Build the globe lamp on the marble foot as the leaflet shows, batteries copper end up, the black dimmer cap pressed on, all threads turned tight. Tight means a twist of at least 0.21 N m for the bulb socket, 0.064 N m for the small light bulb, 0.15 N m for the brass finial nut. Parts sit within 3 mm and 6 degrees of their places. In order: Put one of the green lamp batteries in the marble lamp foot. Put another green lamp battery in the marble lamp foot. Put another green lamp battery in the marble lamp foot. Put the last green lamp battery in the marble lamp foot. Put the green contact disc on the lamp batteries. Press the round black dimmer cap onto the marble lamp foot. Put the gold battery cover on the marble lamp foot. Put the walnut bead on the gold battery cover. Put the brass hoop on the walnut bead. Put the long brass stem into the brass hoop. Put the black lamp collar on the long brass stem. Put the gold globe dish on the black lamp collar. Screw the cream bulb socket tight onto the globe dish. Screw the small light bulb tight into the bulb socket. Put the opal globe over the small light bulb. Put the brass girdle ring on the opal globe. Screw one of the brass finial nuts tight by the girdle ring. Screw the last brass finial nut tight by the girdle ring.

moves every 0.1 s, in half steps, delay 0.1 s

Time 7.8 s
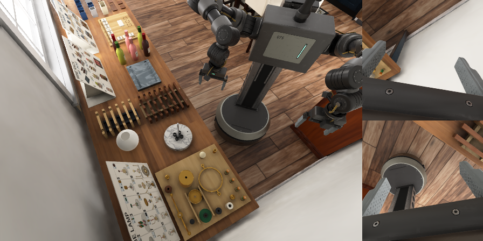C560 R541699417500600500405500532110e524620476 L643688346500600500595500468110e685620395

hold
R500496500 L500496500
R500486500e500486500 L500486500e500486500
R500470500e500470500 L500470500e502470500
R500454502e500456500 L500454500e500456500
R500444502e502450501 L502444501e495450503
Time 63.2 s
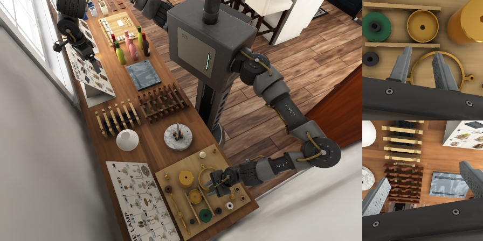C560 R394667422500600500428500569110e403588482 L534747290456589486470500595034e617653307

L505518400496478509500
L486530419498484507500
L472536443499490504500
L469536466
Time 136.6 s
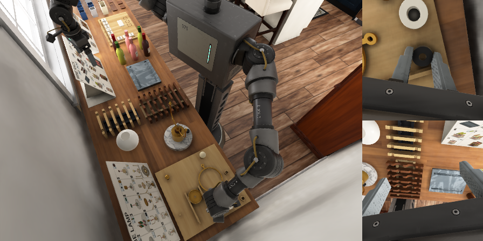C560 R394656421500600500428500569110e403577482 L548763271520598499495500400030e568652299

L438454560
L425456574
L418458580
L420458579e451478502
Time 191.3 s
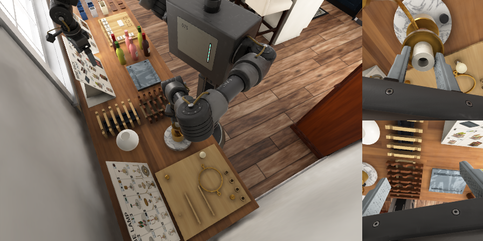C560 R394656422500600500428500569110e402576482 L496721372500600500600500490038e511622321

L500498500500382500500
L500498500498382500500
L502500500498382500500
L502502500500384500500
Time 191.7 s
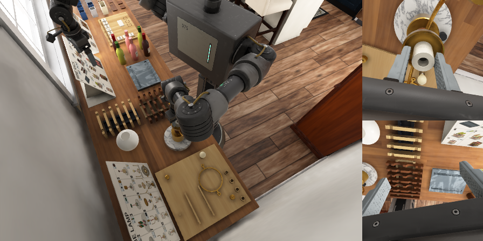C560 R394656422500600500428500569110e403576482 L496721372500600499575500566038e511622321

L500500500500384502500e502502500
L500500500500382502500
L500498500500382500500
L500498500500384500500e500498500
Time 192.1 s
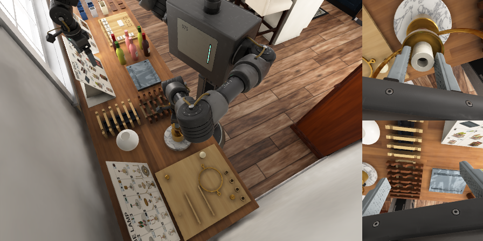C560 R394656421500600500428500569110e403577482 L497721372500600500505500600038e511623321

L500500500500382500500
L500500500500382500500
L500500500500382500500
L500500500500382500500e497500505
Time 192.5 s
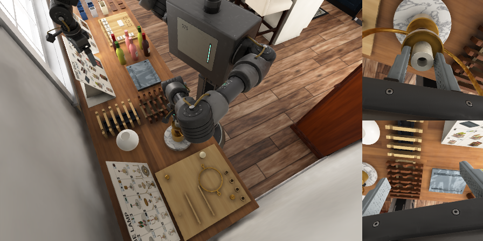C560 R394656422500600500428500569110e403577482 L496721372500600500432500573038e511623321

L502500500500384500500
L500500500500384500500
L500500500500382500500
L500500500500382500500e497500505
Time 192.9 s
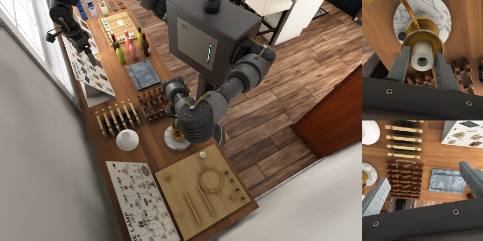C560 R394656422500600500428500569110e403577482 L496721372500600500400500501038e512624321

L502500500500384500500
L500500500500382500500
L500500500500384500500
L500500500500382500500e499500502
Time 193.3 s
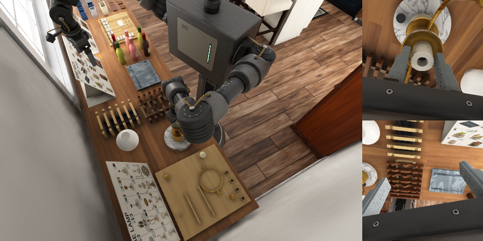C560 R394656421500600500428500569110e403577482 L496721372500600500430500429038e511624321

L502500500500396500500
L500500502500416500500
L500500502500444500500
L500500500
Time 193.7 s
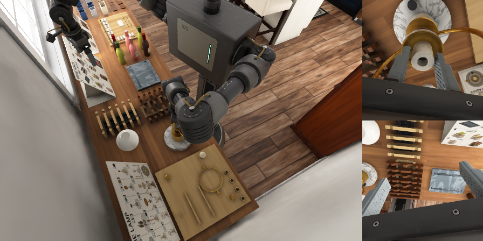C560 R394656421500600500428500569110e403577482 L497721372500600500488500401038e511624321

L500500500500492500500
hold
L502500500500500500462
hold
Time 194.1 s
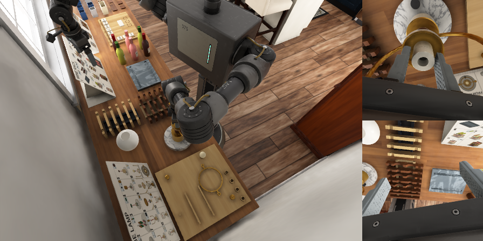C560 R394656421500600500428500569110e403577482 L496721372500600500496500400038e511625321

hold
hold
L500500500500514500500
L500500500500534500500
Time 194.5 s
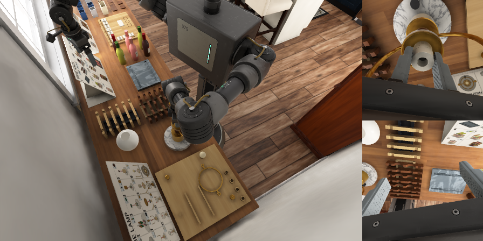C560 R394656421500600500428500569110e403577482 L497721372500600499495499400031e511625321

L500500500500562500500
L500500500500590500500e499496502
L500500500500610500500
L500500500500616498500
